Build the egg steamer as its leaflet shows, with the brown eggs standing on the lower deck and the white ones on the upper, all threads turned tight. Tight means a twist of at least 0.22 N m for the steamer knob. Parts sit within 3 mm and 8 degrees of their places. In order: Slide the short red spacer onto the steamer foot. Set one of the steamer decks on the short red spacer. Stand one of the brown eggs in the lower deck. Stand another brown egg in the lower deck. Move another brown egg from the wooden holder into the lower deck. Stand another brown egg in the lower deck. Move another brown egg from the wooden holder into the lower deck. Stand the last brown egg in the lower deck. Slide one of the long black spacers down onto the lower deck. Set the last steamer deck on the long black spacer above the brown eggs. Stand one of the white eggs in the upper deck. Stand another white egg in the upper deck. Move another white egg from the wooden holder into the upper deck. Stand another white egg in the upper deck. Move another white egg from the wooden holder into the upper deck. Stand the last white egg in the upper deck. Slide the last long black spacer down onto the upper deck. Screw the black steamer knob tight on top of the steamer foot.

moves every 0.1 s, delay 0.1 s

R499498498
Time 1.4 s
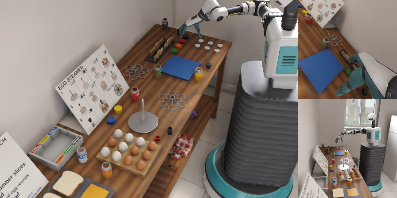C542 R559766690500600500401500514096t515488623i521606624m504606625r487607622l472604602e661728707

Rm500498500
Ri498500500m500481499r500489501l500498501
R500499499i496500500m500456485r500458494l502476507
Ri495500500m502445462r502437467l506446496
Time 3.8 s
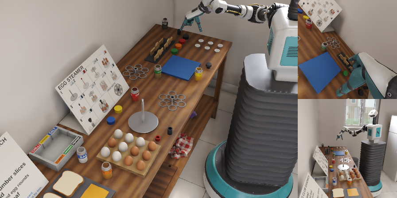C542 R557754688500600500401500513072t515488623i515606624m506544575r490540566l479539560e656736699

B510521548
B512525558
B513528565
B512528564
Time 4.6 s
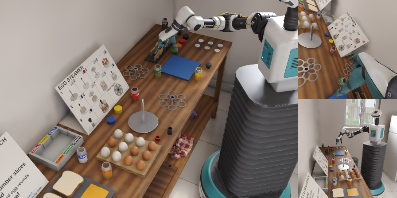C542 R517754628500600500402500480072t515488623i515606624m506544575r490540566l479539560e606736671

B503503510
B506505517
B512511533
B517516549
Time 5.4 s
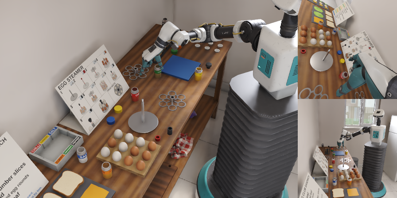C542 R497754583500600500409500458072t515488623i515606624m506544575r490540566l479539560e577737648

B516516549
B511511535
B506505518
hold
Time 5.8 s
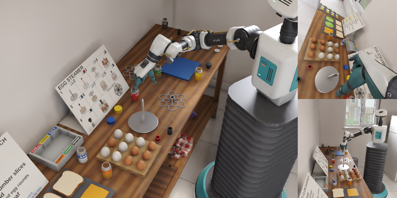C542 R490754555500600500416500446072t515488623i515606624m506544575r490540566l479539560e559736628

hold
hold
hold
hold
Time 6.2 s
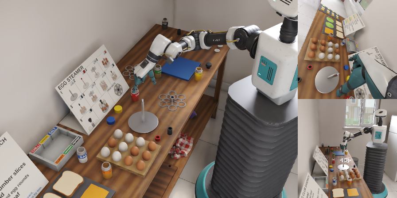C542 R490754556500600500416500446072t515488623i515606624m506544575r490540566l479539560e558736627

R504496494497503498500t500508502i500493502
R508495492494506497500t500512501i500489501
R511497490492507496500t500512501i500488501
R513502488491508495500t500511500i500488500
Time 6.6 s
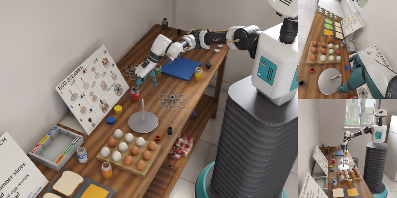C542 R493754554503600494413500451058t515497625i515596626m506544575r490540566l479539560e558734628

R515512485488511494500t500511500i500488500
R517524482486513494500t500511500i500488500
R518539482485512495500t500511500i500488500
R518551483486512496500t500510500i500495500
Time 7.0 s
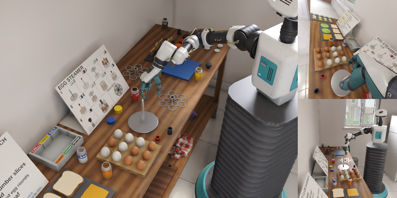C542 R499762547509596474406500466037t515510625i516581625m506544575r490540566l479539560e563735631

R515552486489510497500t500508500i500495500
R512548489491508498500t500501499i500495499m500500499
R509542492494505499500t501512498i501483497m500500497r500500497l500500498
R506534495496503499500t500503500i500496500m500500499r500500499l500499500
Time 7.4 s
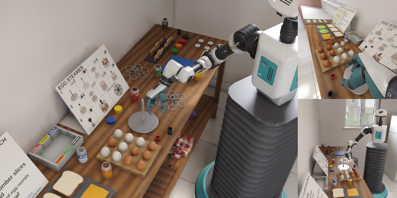C542 R505784541509590458402500480025t515518624i516573625m506544574r490540566l479539560e581760620

R503526496497502500500t501514498i501489498m500500498r500500498l500500498
R502520498498502500500t499496501i499508502m500500502r500500501l500500501
R502513498i499507501
R501508499t499492501
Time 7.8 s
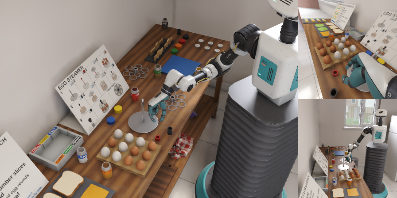C542 R507795540508588454402500483015t516526624i516568625m506544573r490540565l479539559e591768614

R501504499
R501502499
hold
hold
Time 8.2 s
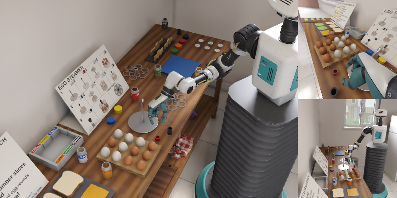C542 R507797540508588454401500483023t515520624i515574625m506544574r490540566l478539559e593769612

hold
hold
R500498499
R500497498
R501497498
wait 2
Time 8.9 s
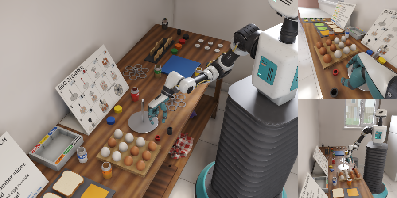C542 R507796539508588454401500483023t515520624i515574625m506544574r490540566l478539559e592769612

hold
R500506491
R500513482
R500521475
R500526472
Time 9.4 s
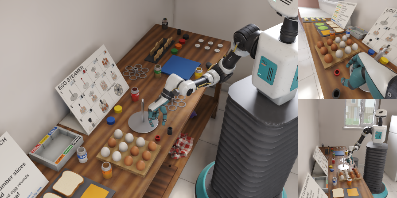C542 R507799536508588454401500483023t515520624i515574625m506544574r490540566l478539559e594773604

R500525479
R501521489
R501513497
R501506500
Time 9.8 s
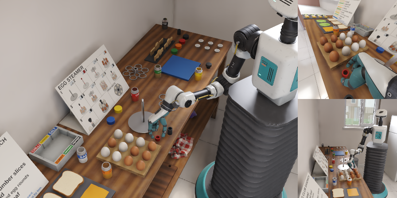C542 R507810527508588454402500483024t515520624i515574625m506544574r490540566l478539559e599779589

hold
hold
hold
R500499499t500506500i500495500
hold
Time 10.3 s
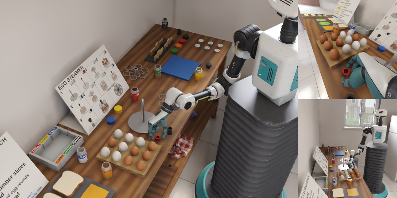C542 R507812527508588454401500483024t515520624i515574625m506544574r490540566l478539559e599779589

Ri500495500
Rt500504500i500495500
Rt500504500i500495500
Rt500504500i500495500
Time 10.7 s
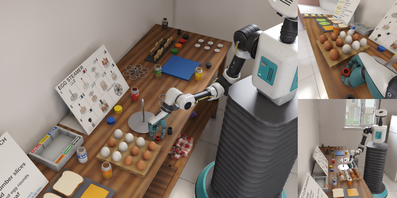C542 R506812527508588454401500483015t515526624i515568626m506544574r490540566l478539559e599779588

Rt500504500i500494500
Rt500502499i500496499
Rt501507498i501493497m500500498r500500498l500500499
Rt501511497i501489496m500500497r500500497l501500497
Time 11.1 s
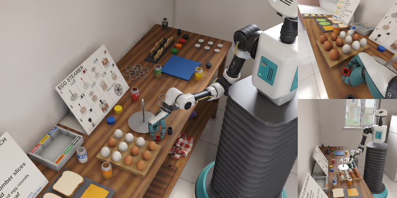C542 R506812527508588454401500483011t515528625i515564626m506544574r490540566l478539559e599779588

Rt501512497m500500497
Rm500500497r500500497l501501497
Rm500500497r500500497
Rm500500497l500500498
